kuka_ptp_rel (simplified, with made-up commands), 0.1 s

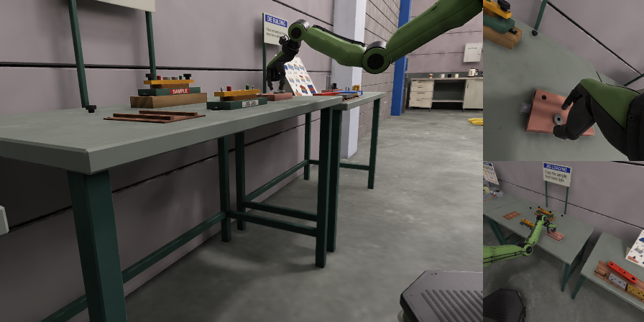R joints 47 28 68 -87 32, 646 -460 912, -1 0 -100, 67 -75 -1, 23, tips 15 20 124, 15 73 125, 6 43 75, -10 40 66. Torso joints 646. Base. Camera 689 881 944, 7 -97 -24, -100 -7 -2

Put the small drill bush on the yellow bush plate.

PTP_REL {A1 -0.34, A2 -0.08, A3 -0.31, A4 0.60, A5 0.17}
